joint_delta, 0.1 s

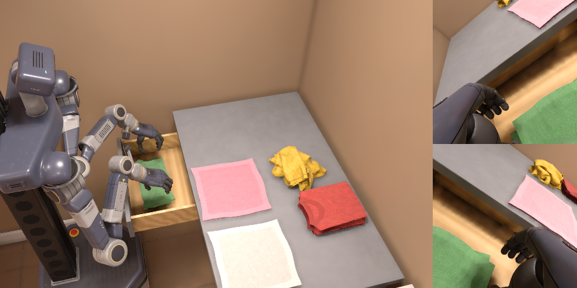R joints 44 29 -91 128 3 -99 57, 370 -59 808, 0 11 -99, 100 0 0, 51, tips 15 15 124, 21 81 125, 4 83 125, -13 81 122, -28 83 109. L joints -84 67 110 133 -28 -73 -57, 372 153 807, -1 -5 -100, -100 1 1, 51, tips 15 -16 124, 21 -81 125, 4 -82 125, -13 -81 122, -27 -83 109. Torso joints 481. Base. Camera 344 -1142 2180, 17 66 -73, 97 -24 0

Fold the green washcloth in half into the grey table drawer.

R577485411456473580506494t500506500i500496500m500498500r500496500l500496500 L502464559455568538491495t500495500i500503500m500502500r500504500l500503500 T499 B500500500
